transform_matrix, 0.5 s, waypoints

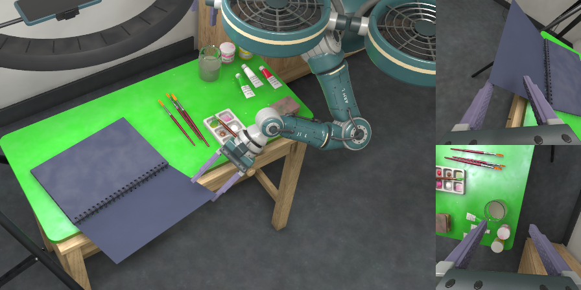R 349 -9 778, -1 15 -99, 76 -64 -10, 80. L 218 491 661, 54 52 -67, 84 -34 42, 55. Camera 53 1332 1917, 10 -61 -78, -97 -22 5
right matrix: 0.646 0.763 -0.012 0.349 0.756 -0.638 0.148 -0.009 0.105 -0.105 -0.989 0.778; gripper: 0.080
left matrix: 0.014 0.843 0.538 0.218 0.784 -0.343 0.517 0.491 0.620 0.415 -0.666 0.661; gripper: 0.055

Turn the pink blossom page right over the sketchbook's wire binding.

right matrix: 0.646 0.763 -0.011 0.350 0.756 -0.638 0.148 -0.009 0.106 -0.104 -0.989 0.779
left matrix: -0.293 0.775 0.560 0.201 0.839 -0.073 0.540 0.495 0.459 0.628 -0.628 0.607
